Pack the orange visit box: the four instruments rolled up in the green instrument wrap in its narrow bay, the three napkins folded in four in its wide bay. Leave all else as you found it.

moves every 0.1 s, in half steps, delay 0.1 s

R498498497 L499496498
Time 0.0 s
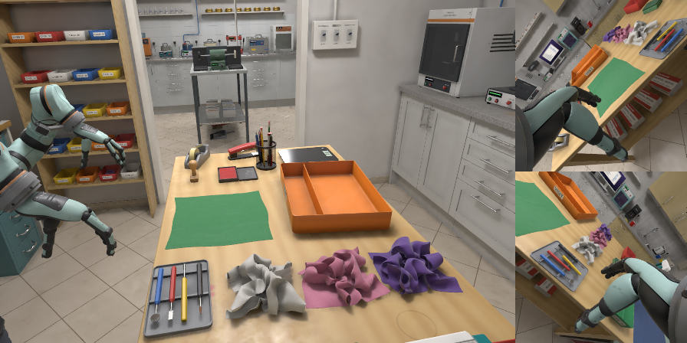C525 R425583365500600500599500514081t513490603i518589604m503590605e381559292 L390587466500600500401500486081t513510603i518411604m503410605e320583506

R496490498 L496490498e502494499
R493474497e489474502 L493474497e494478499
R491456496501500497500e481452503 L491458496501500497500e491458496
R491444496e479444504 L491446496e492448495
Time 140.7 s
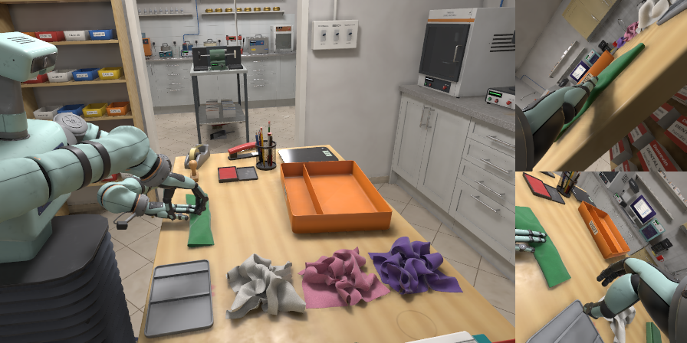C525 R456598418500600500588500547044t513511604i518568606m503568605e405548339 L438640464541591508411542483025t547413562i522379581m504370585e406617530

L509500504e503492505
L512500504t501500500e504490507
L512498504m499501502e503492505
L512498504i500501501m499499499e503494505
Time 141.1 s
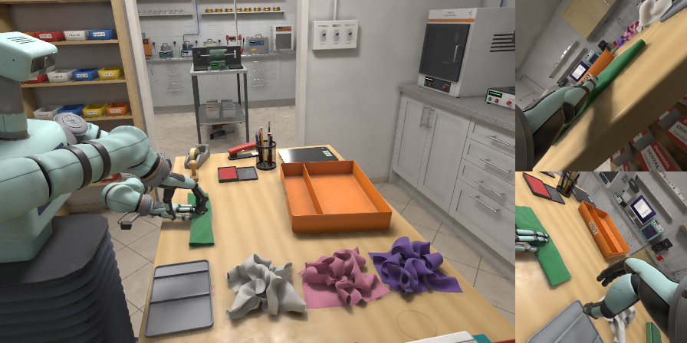C525 R456598418500600500588500547044t513511604i518568606m503568605e405548339 L440640464541591508411542483023t547413562i522380581m504373587e406617531

L512498504i500500501e502494506
L510498505
L510498505i500499500m500501500
L511498502i500499499m500497497
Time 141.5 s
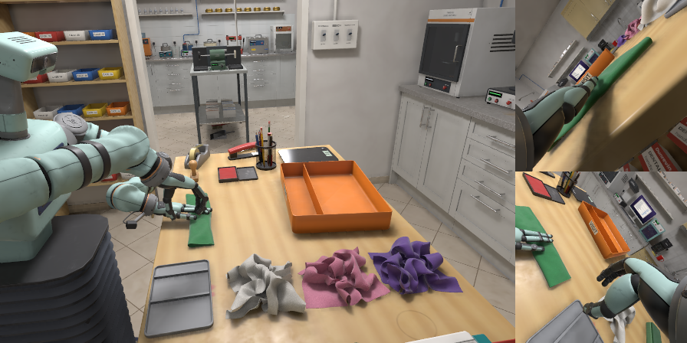C525 R456598418500600500588500547044t513511604i518568606m503568605e405548339 L443640465541591508411542483023t547413562i522380582m503374589e407616532

L511498502
L512498504
L510496505m500500499
L508496505m500500499
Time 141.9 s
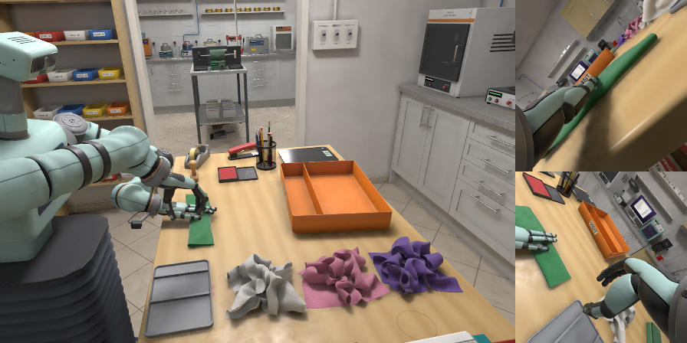C525 R456599418500600500588500547044t513511604i518568606m503568605e405548339 L446641465541591508411541483024t547413562i522380581m503372587e408614532

L507498503
Lm500501500
Lm500497496
hold
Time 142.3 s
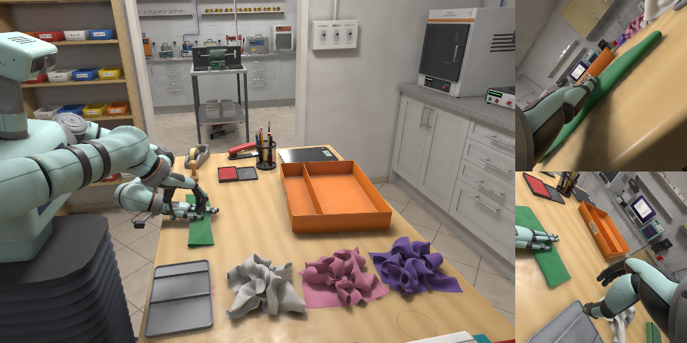C525 R456598418500600500588500547044t513511604i518568606m503568605e405548339 L448641466541591508411542483023t547413562i522380581m503375590e409612533

hold
hold
hold
L498500501501500497500
L498502501501500494500
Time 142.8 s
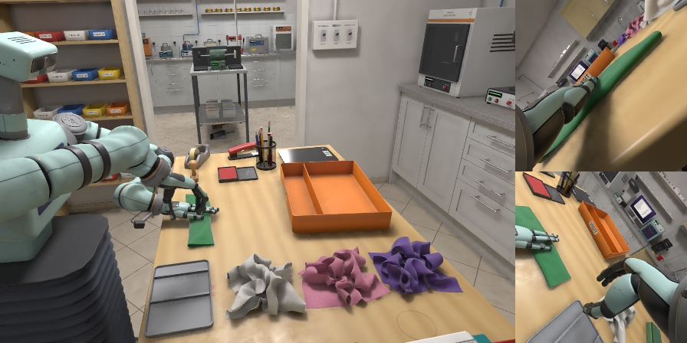C525 R456598418500600500588500547044t513511604i518568606m503568605e405548339 L448641465541591508411542483023t547413562i522380581m503374589e409612533

L498502501501500494500
L497502502500500496500
L497502502500500496500m500501500
L498500501500500496500m500497496
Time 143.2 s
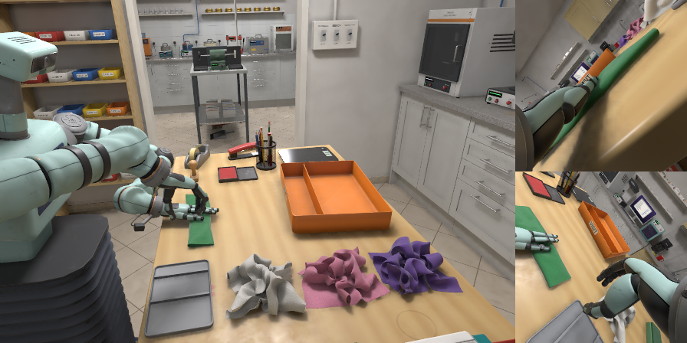C525 R456599418500600500588500547044t513511604i518568606m503568605e405548339 L448642466544589509412545483023t547413562i522380581m503374589e408613533

L497500499501500497500e506492498
Le506492498
hold
hold
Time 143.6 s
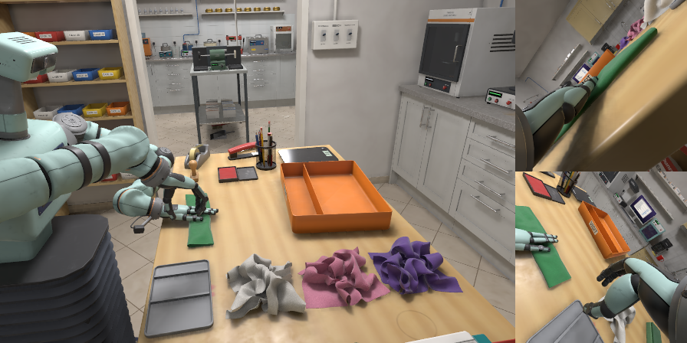C525 R456599418500600500588500547044t513511604i518568606m503568605e405548339 L448642465546588509413547483023t547413562i522380581m503374589e409612532

Lm500501500
Lm500498497
L498498501501500497500m500497496
L498500501m500496494
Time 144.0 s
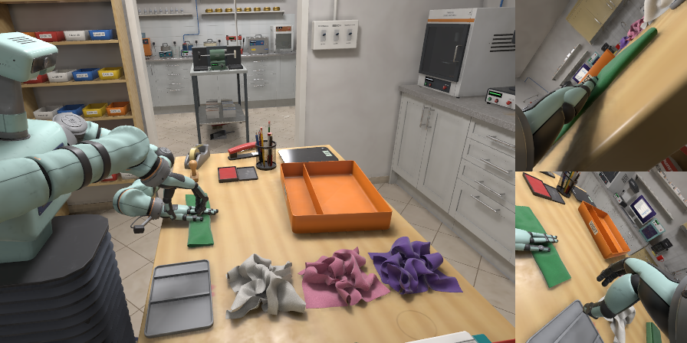C525 R456598418500600500588500547044t513511604i518568606m503568605e405548339 L448642465546588509413547483023t547413562i522380581m503375590e409612532

L498502501
L499504503501500497500m500497496
L499504503t499500501
L499504503501500497500m500501500
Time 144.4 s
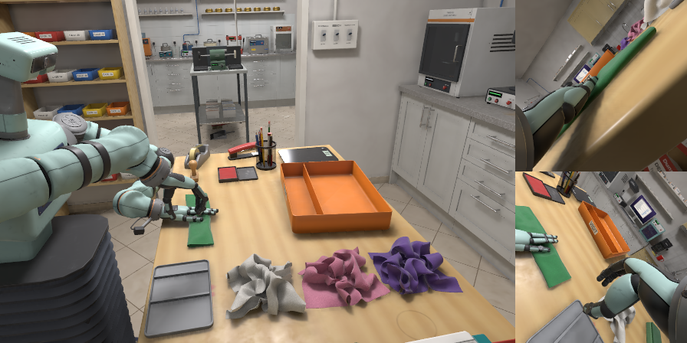C525 R456598418500600500588500547044t513511604i518568606m503568605e405548339 L448643465548587509414549483023t547412562i522380581m503373589e409612532

L499504503
L499506503t501501501
Lm500496494
Lt501502502m500495493
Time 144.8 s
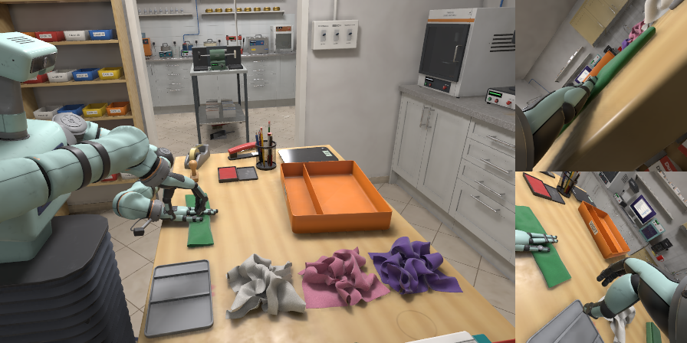C525 R456598418500600500588500547044t513511604i518568606m503568605e405548339 L448643465549587509415550483022t547412562i522379581m503375590e409613532

L499504503t500501502m500496493
Lm500499498
Lt500502503
Lm500501500
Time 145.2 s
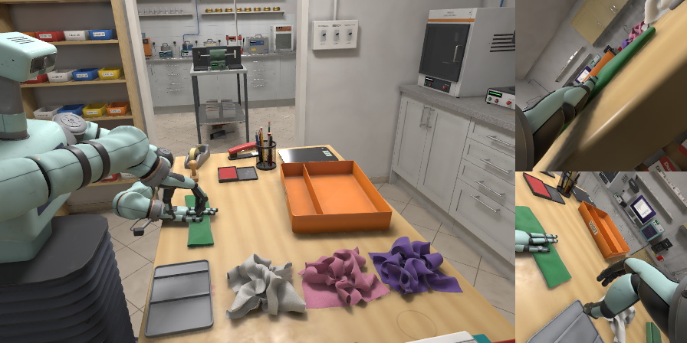C525 R456598418500600500588500547044t513511604i518568606m503568605e405548339 L448643465549587509415550483024t547412561i522379581m503372587e409613532

L502504503m500501500
L508504505m500497495
L510506505m500495494
L513506506m500495493
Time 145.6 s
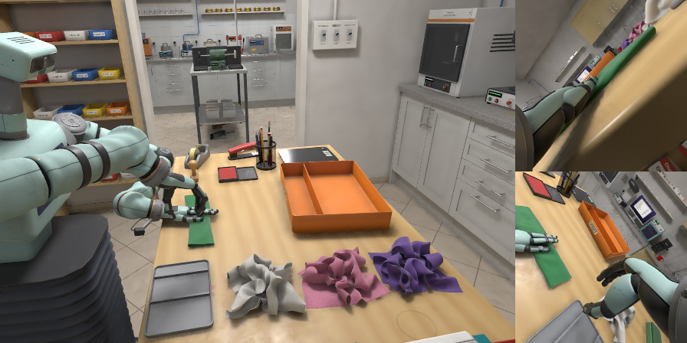C525 R456598418500600500588500547044t513511604i518568606m503568605e405548339 L449643465549587509415550483023t546413562i522379581m503375591e409612533

L516506506m500497496
L518506505t499501503m500501500
L515506505
L515506505t500501503m500501500
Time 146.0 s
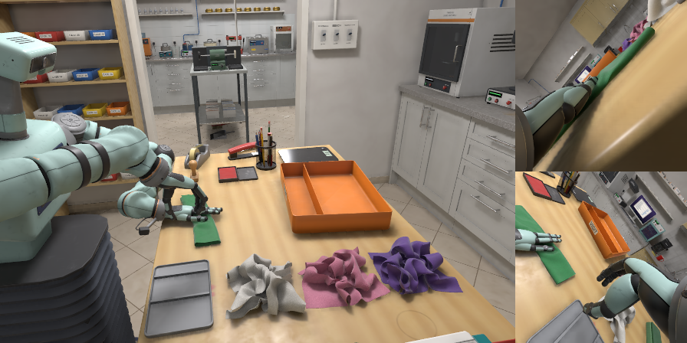C525 R456598418500600500588500547044t513511604i518568606m503568605e405548339 L452643466550586508415550483024t547413562i522379581m503373588e410610533

L515508505m500496495e509482499
L513508506
L516508506t499501503
L516508506t501502502
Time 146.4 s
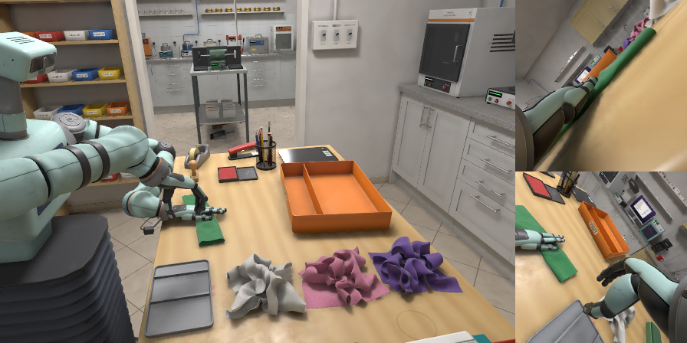C525 R456598418500600500588500547044t513511604i518568606m503568605e405548339 L455643466549587508415550483023t546412563i522379581m503375590e411607533

L516508506
L516510506t499501502
L513510506t497500502m500501500
L509510506t499501502m500497496
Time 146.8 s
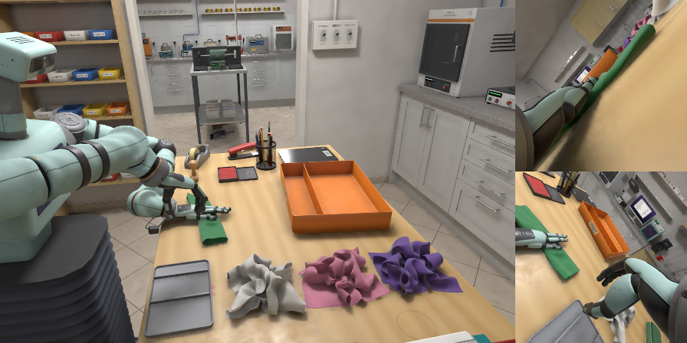C525 R456598418500600500588500547044t513511604i518568606m503568605e406548339 L458643467549587508415550483024t546413563i522379581m503374589e412605533

L505510504t502502501m500497496
Lt505502501
hold
Lt503502501
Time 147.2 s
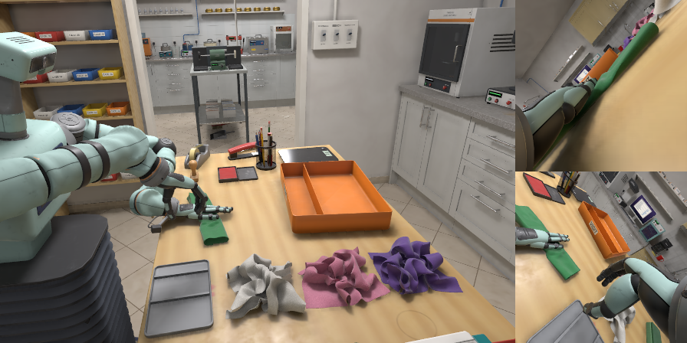C525 R456598418500600500588500547044t513511604i518568606m503568605e406548339 L460643467549587508415550483023t545413563i522379581m503374590e412604534

Lt503502501
hold
Lt503502501
hold
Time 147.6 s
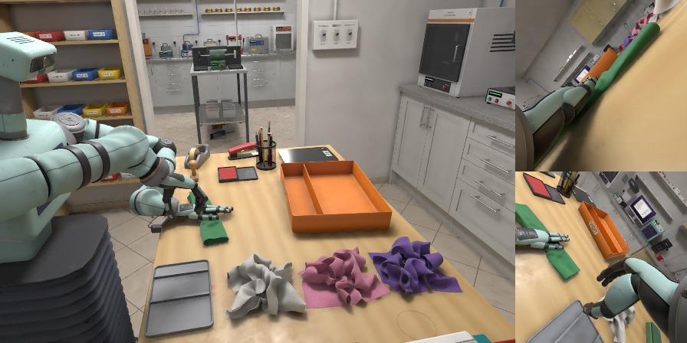C525 R456598418500600500588500547044t513511604i518568606m503568605e406548339 L460643467549587508415549483024t547413563i522379581m503374589e412604534

Lt502501501
hold
hold
Lt500501501
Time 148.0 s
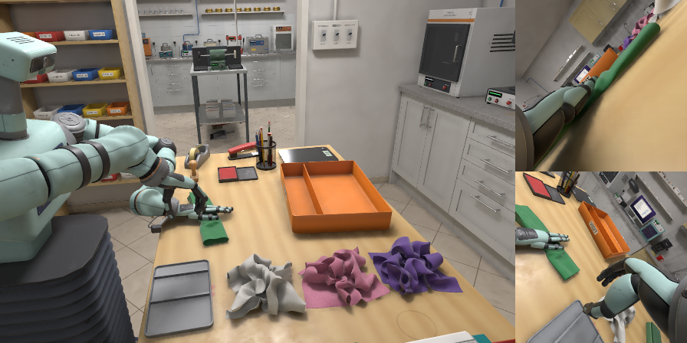C525 R456598418500600500588500547044t513511604i518568606m503568605e405548339 L460643467549587508415549483024t549413562i522379581m503374589e412604534

hold
Lt500501501
hold
Lt500501502
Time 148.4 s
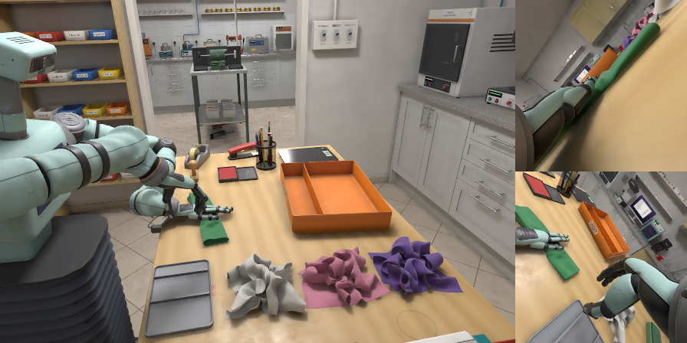C525 R456598418500600500588500547044t513511604i518568606m503568605e405548339 L460643467549587508415549483024t547413562i522379581m503374589e412604534

Lm500501500
Lm500497496
hold
Lt500500501
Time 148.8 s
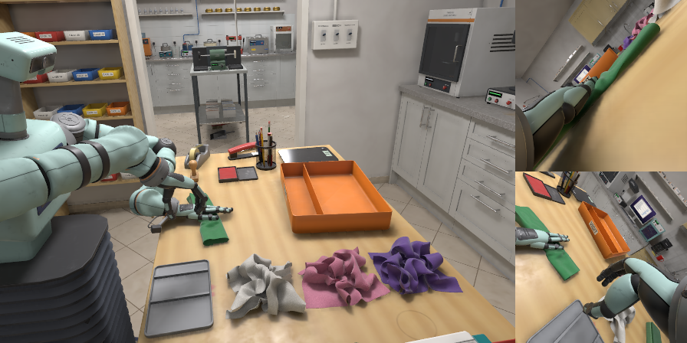C525 R456598418500600500588500547044t513511604i518568606m503568605e405548339 L460643467549587508415549483023t547413563i522379581m503375591e412604534

hold
hold
Lt501501501m500501500
Lt499500501m500498497
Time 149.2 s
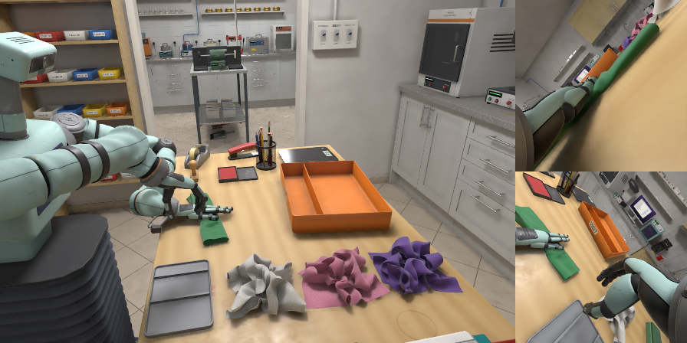C525 R456598418500600500588500547044t513511604i518568606m503568605e405548339 L460643467549587508415549483024t547413562i522379581m503374589e412604533

hold
Lt500501501m500496495
hold
L499508503
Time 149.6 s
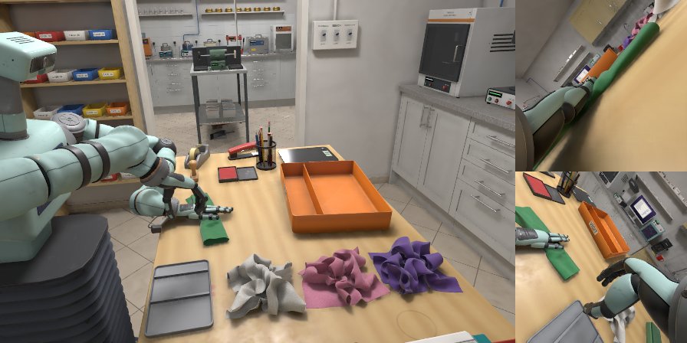C525 R456598418500600500588500547044t513511604i518568606m503568605e405548339 L460643467549587508415549483023t546412562i522379581m503374590e412604533

L499504503503500501500
L499496503
L498486501502500503500
L498476501500500504500e506484501
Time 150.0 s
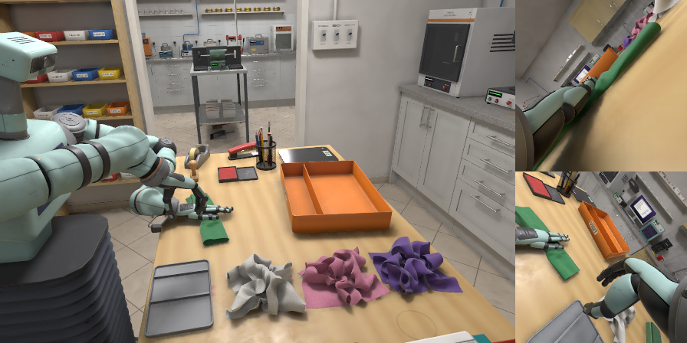C525 R456598418500600500588500547044t513511604i518568606m503568605e405548339 L460643467548587508414549483023t546413562i522379581m503374589e412604534

L496468500500500504500e506480501
L494466502500500507500t500499499e504482502
L497464502497498514500e507480503
L498460501495496522500m500501500e507478500
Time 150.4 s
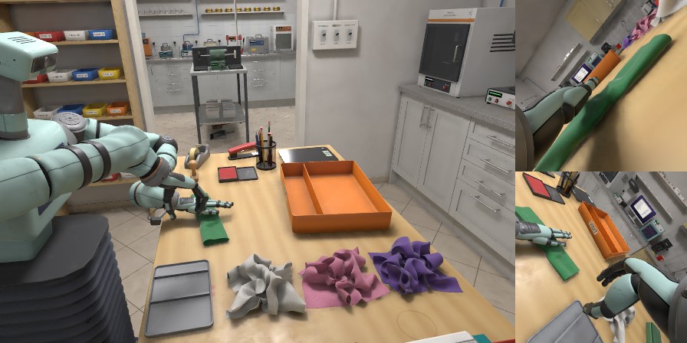C525 R456598418500600500588500547044t513511604i518568606m503568605e405548339 L459637467544589509412545483024t547413563i522379581m503374589e413601534

L498460501494494528500m500497496e508476497
L497460502494494528500e508472497
L496460500493496526500
L498462501495496525500
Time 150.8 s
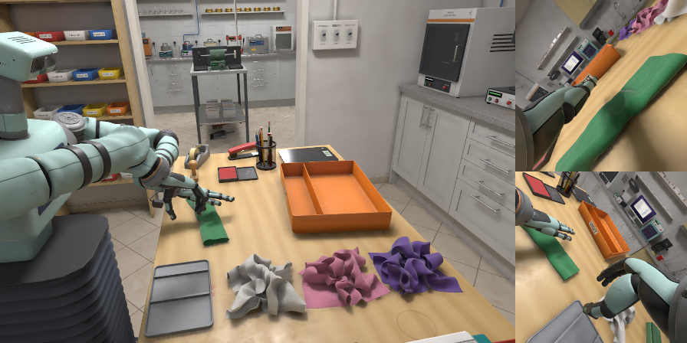C525 R456598418500600500588500547044t513511604i518568606m503568605e405548339 L459629467526596506406527478023t547413562i522379581m503374590e415596534

L498466501495494525500
L498470501493494526500m500501500
L499472503493494526500m500498497
L499476503492496524500
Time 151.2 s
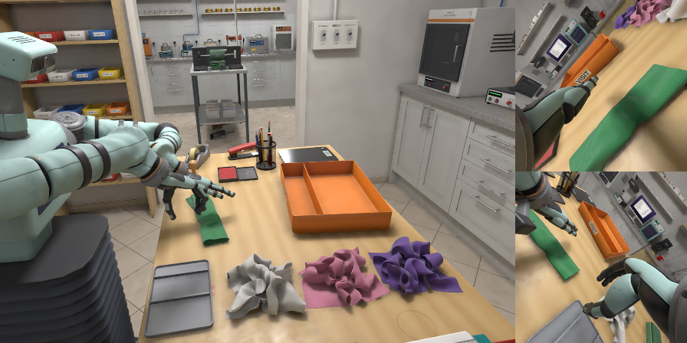C525 R456598418500600500588500547044t513511604i518568606m503568605e405548339 L458623467509600502404510474023t547413562i522379581m503374589e416589533

L499480503494496520500
L499486503497498514500
L498492501497498507500
hold
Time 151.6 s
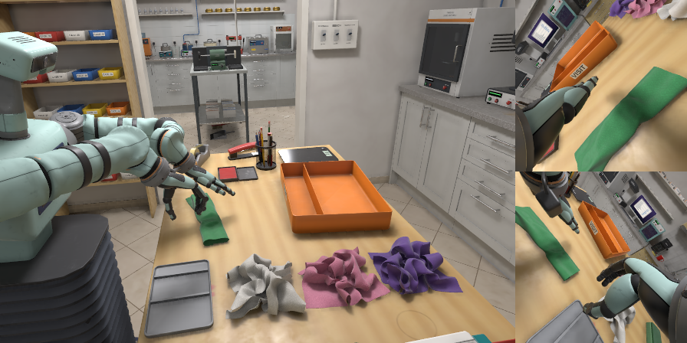C525 R456598418500600500588500547044t513511604i518568606m503568605e405548339 L458619467491600497405491471023t547413562i522379581m503374590e417585533

L497496502500500500500
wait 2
Lt510508505i499505505m500499498
Lt519530519i498513513m500506504
Lt510555534i497521518m500520512
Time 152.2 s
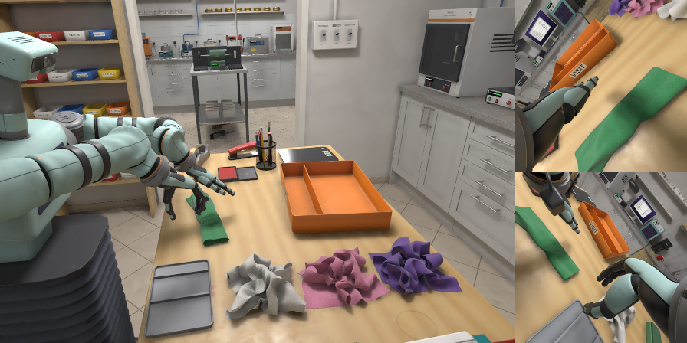C525 R456598418500600500588500547044t513511604i518568606m503568605e405548339 L458619467490599497405490471024t549414563i522381582m503374590e417584533

Lt479574538i496526518m500531513
Lt454571524
Lt458547509
Lt475525499m500506501
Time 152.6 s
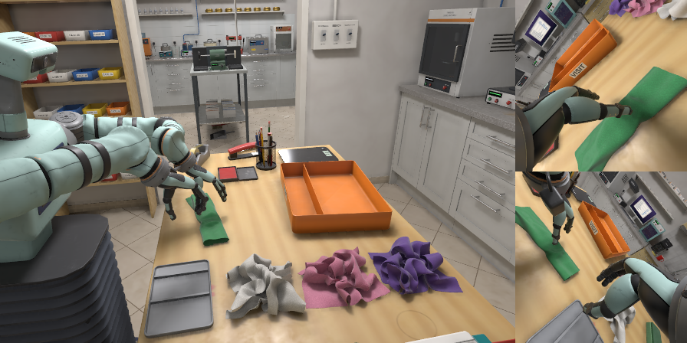C525 R456598418500600500588500547044t513511604i518568606m503568605e405548339 L458619467490599497405490471068t542486605i518407603m503404605e417584533

Lt490510498
L497498502t493498500i500508501m500506500
L497502502501500497500m500506500
L498506501
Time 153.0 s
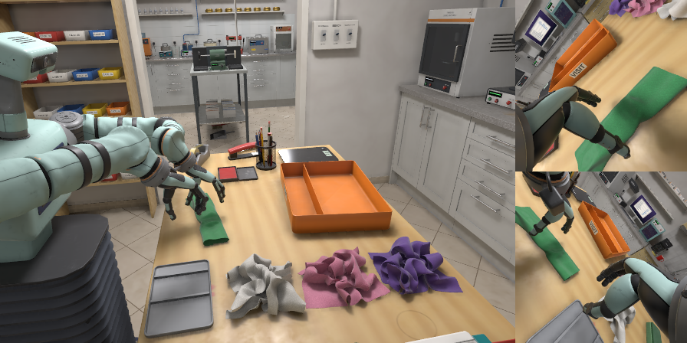C525 R456598418500600500588500547044t513511604i518568606m503568605e405548339 L458619467490599497405490471081t516509604i517413605m504411605e417584533

L498508501501498497500t499497500m500505500
L497512502501496494500t500497501i500502501m500501500
L496514500501496494500t500491501i500506501m500502500
L496512500501498494500t499500500i501500500m500502500
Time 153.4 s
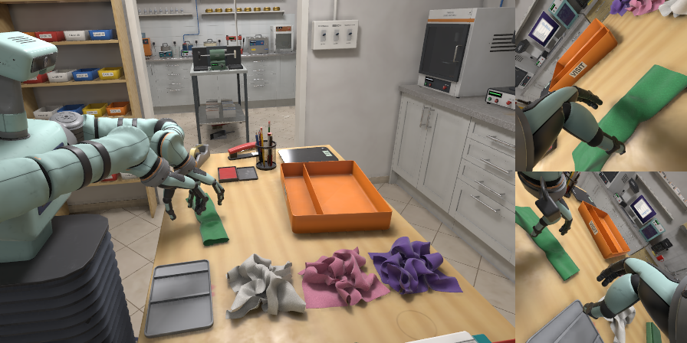C525 R456598418500600500588500547044t513511604i518568606m503568605e405548339 L458621467493600498405493470073t513503605i517419605m504417605e417586533

L497512502501498494500t500502499i500498500
L498514501502498496500t500504499
L498514501
L497514502
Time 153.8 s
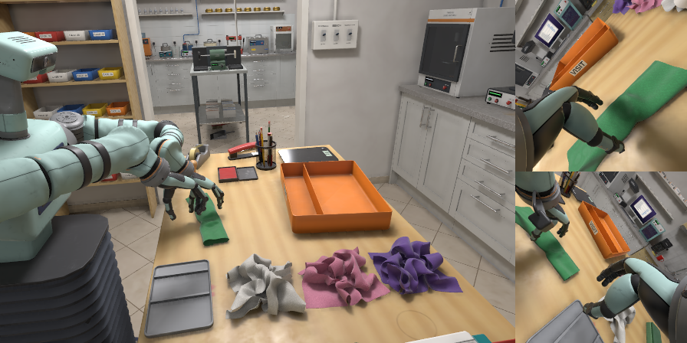C525 R456598418500600500588500547044t513511604i518568606m503568605e405548339 L458625467497600499405496468071t513502605i518419606m504418605e417588532

L497514502
L498512501
L498508501
L497504502
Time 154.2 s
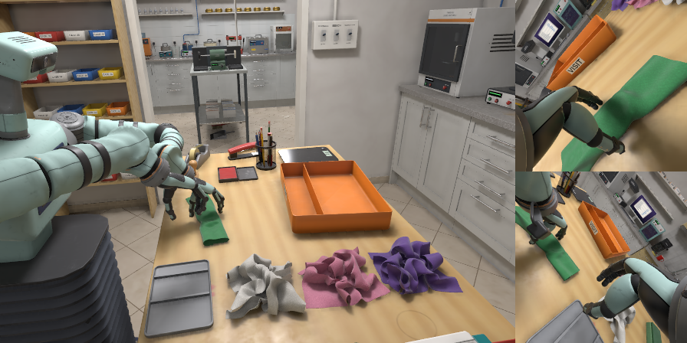C525 R456598418500600500588500547044t513511604i518568606m503568605e405548339 L458628467497600499405496468072t513503605i518418606m504418605e417590532

L497502502
hold
hold
hold
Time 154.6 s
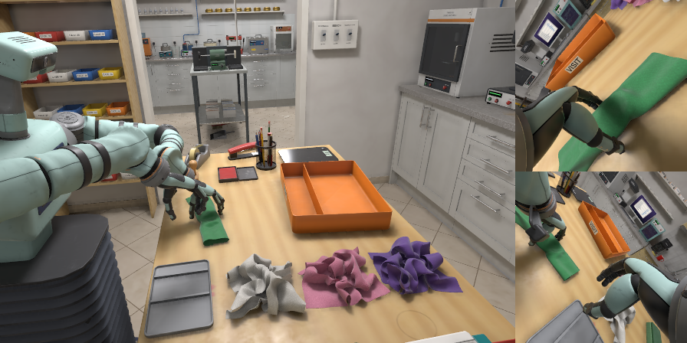C525 R456598418500600500588500547044t513511604i518568606m503568605e405548339 L458630467497600499405497468072t513503605i518418606m504418605e416591532

L498498501
L498500501
L496502500
L496502500499500498500
hold
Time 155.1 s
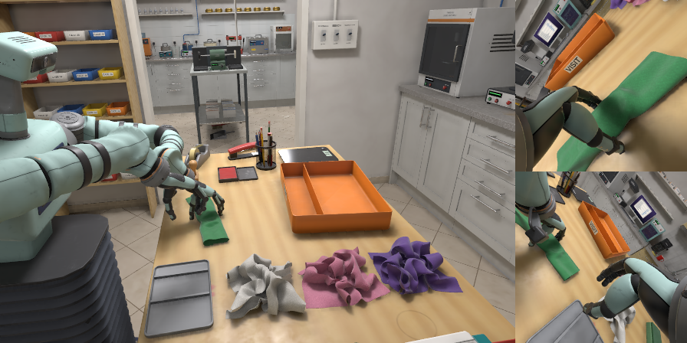C525 R456598418500600500588500547044t513511604i518568606m503568605e405548339 L458630467497600499405497468072t513503605i518418606m504418605e416592532

L498500501
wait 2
Lt500497500i500502500m500503500
Lt500495500i500504500m500505500
Lm500505500
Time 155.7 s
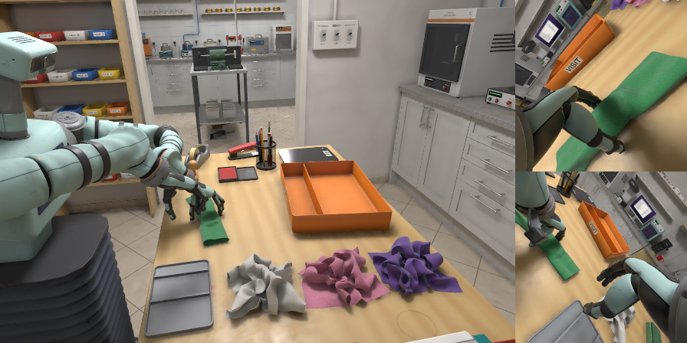C525 R456599418500600500588500547044t513511604i518568606m503568605e405548339 L458631467498600499405497468069t513501605i517420606m503419605e416592532

Lt500496500i500503500m500506501
Lt500496500i500503500m500506501
Lt500495500i500504500
Lm500505500
Lt500496500i500504500m500505500
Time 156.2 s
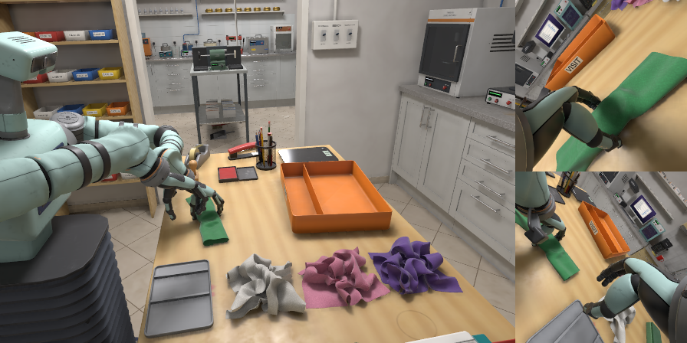C525 R456598418500600500588500547044t513511604i518568606m503568605e405548339 L458630467498600499405498468059t513495605i517425606m503423605e416592532

Lt500496500m500505500
Lt500496500i500504500m500505500
Lt500496500i500504500m500505500
Lt500496500i500504500m500505500
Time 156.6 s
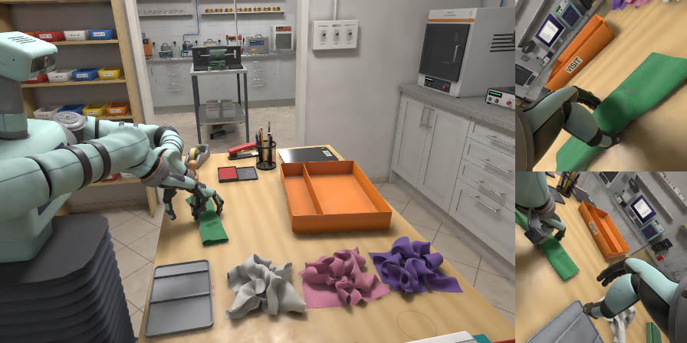C525 R456599418500600500588500547044t513511604i518568606m503568605e405548339 L458631467498600499405497468051t513491605i517428606m503427605e416592532

Lt500496500i500504500m500505500
Li500504500m500505500
Lt500496500i500504500m500505500
Li500504500m500505500
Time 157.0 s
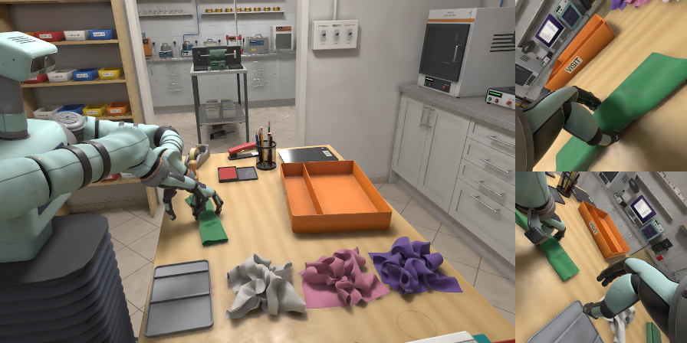C525 R456598418500600500588500547044t513511604i518568606m503568605e405548339 L458631467498600499405497468045t513488605i517430606m503430605e416592532

Lt500496500i500505500m500505500
Lm500505500
Lt500499500i500505500m500505500
Lt500500499i500505500m500506500
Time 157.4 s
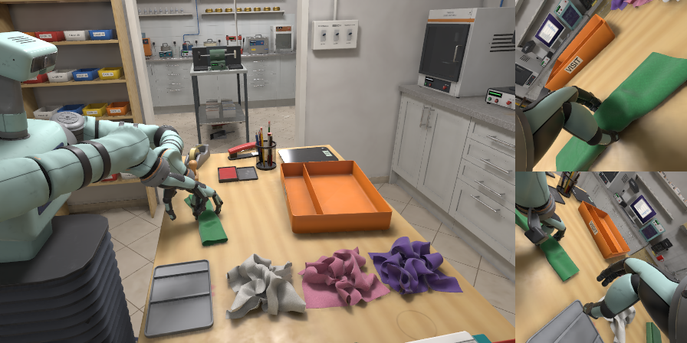C525 R456598418500600500588500547044t513511604i518568606m503568605e405548339 L458630467498600499405497468043t513488605i517433606m503432605e416592532

Li500505500
Lt500500499i500506500m500506500
Lt500499500i500507499m500506499
Li500507499m500506499
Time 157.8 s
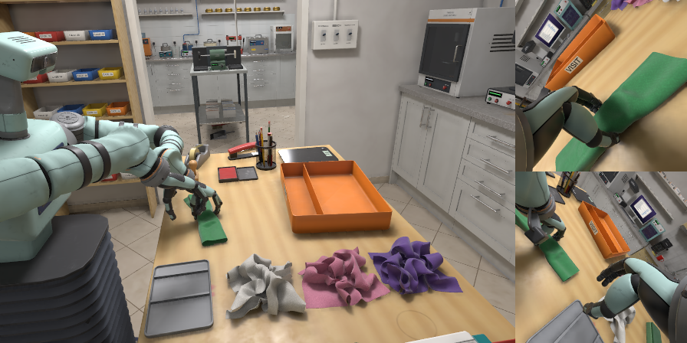C525 R456598418500600500588500547044t513511604i518568606m503568605e405548339 L458630467498600499405497468043t513491604i517435606m503435606e416592532

Lt500498500i500507499m500506499
Lt500498500m500505500
Lt500498500m501500500
Li500505500m500499500
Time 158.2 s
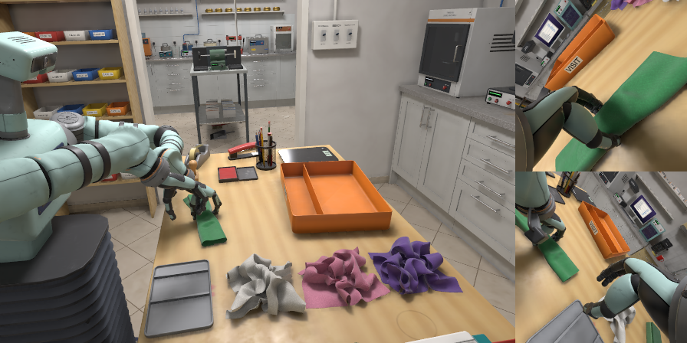C525 R456598418500600500588500547044t513511604i518568606m503568605e405548339 L458631467498600499405497468042t512494604i517440605m503439605e416592532

Lt500498500i500505500
Li500506500
Li500508500
hold
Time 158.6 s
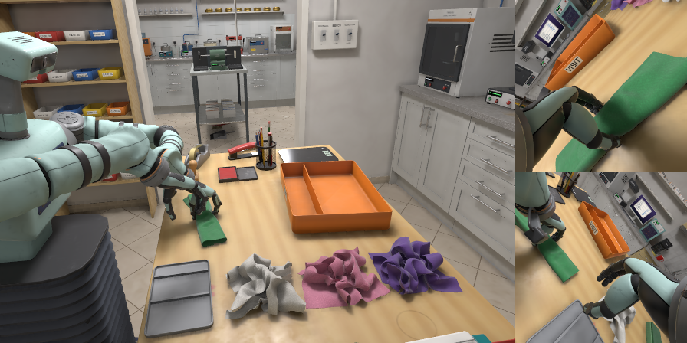C525 R456598418500600500588500547044t513511604i518568606m503568605e405548339 L458630467498600499405497468043t512495604i517440606m503438605e416592532

Li500510499
Lt501492500i500509497m500502499
Lt501484500i500514496m500505499
Lt502477498i499517494m500507498
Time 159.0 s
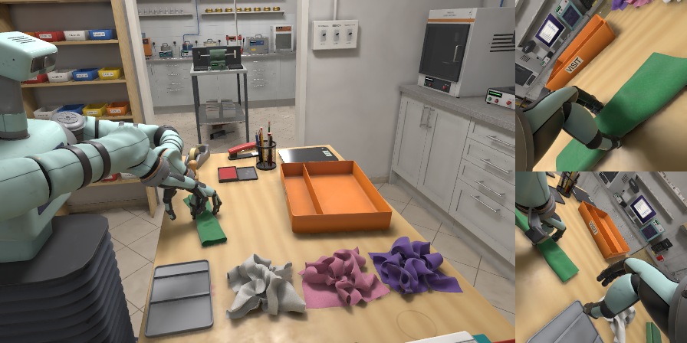C525 R456598418500600500588500547044t513511604i518568606m503568605e405548339 L458630467498600499405498468043t512496604i518442607m503438605e416592532

Lt502476498
hold
Lt502477497
hold
